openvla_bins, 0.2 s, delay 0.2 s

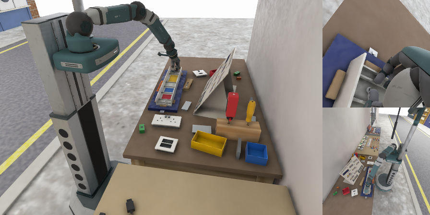R 108 -265 1617, 5 93 36, 51 -33 79, 5, tips 17 32 106, 18 62 108, 7 44 73. Base. Camera 688, -3 -84 -54

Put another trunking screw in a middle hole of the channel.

134 124 104 128 133 131 22 128 128 128 128 128 128 128 128 128 128 128 128
